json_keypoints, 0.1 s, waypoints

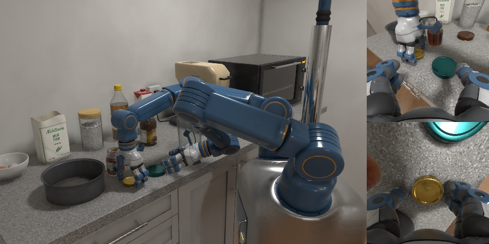R 564 -99 24, -3 1 -100, -84 54 3, 66, tips 0 -46 116, 15 43 117, -15 43 117. L 416 -126 84, 93 -12 -34, -13 -99 -1, 94, tips 0 59 116, 15 -57 118, -15 -57 117. Camera 366 884 551, 0 -95 -31, -100 0 -1
{"right": {"points": [567.5, -100.6, 143.6, 600.4, -122.3, 22.3, 527.9, -75.4, 25.0], "thumb": [0.0, -46.1, 116.2], "index": [15.1, 42.8, 117.3], "middle": [-15.2, 42.9, 117.4]}, "left": {"points": [304.3, -111.9, 124.6, 409.0, -182.0, 83.0, 423.6, -69.4, 84.7], "thumb": [0.0, 59.0, 115.6], "index": [15.2, -57.2, 117.6], "middle": [-15.1, -57.2, 117.3]}}

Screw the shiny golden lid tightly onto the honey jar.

{"right": {"points": [567.1, -100.6, 137.9, 590.9, -116.4, 16.9, 536.1, -81.1, 19.1], "thumb": [0.0, -41.1, 116.2], "index": [15.1, 35.3, 117.3], "middle": [-15.2, 35.3, 117.4]}, "left": {"points": [305.2, -111.1, 124.8, 410.0, -180.9, 83.3, 424.4, -68.9, 84.9], "thumb": [0.0, 59.2, 115.6], "index": [15.2, -57.3, 117.5], "middle": [-15.1, -57.3, 117.2]}}
